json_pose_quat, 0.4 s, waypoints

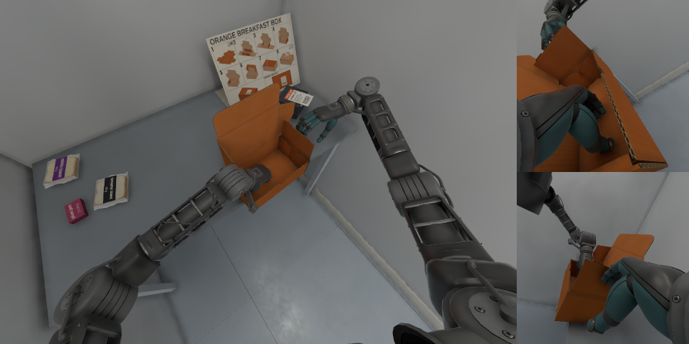R 538 -375 924, -11 52 -85, 15 85 50, 77, tips 15 1 124, 21 92 126, 4 93 126, -13 93 122. L 491 -149 818, 15 4 -99, -33 94 -1, 50, tips 15 -15 124, 21 -80 125, 4 -79 125, -12 -80 122. Base. Camera 221 -27 1435, 45 -20 -87, -41 -91 0
{"right": {"position": [0.538, -0.375, 0.924], "rotation": [0.076, -0.057, -0.959, -0.267], "gripper": 0.077, "thumb": [0.015, 0.001, 0.124], "index": [0.021, 0.092, 0.126], "middle": [0.004, 0.093, 0.126], "ring": [-0.013, 0.093, 0.122]}, "left": {"position": [0.491, -0.149, 0.818], "rotation": [0.080, -0.169, 0.982, 0.008], "gripper": 0.050, "thumb": [0.015, -0.015, 0.124], "index": [0.021, -0.080, 0.125], "middle": [0.004, -0.079, 0.125], "ring": [-0.012, -0.080, 0.122]}, "base": [0.000, 0.000, 0.000]}

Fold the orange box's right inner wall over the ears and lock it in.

{"right": {"position": [0.548, -0.373, 0.936], "rotation": [0.059, 0.003, -0.961, -0.269], "gripper": 0.078, "index": [0.021, 0.094, 0.125]}, "left": {"position": [0.487, -0.146, 0.806], "rotation": [0.077, -0.165, 0.983, 0.020], "gripper": 0.056, "thumb": [0.015, -0.014, 0.124], "index": [0.024, -0.090, 0.126], "middle": [0.004, -0.080, 0.125], "ring": [-0.012, -0.080, 0.121]}, "base": [-0.001, 0.000, 0.000]}
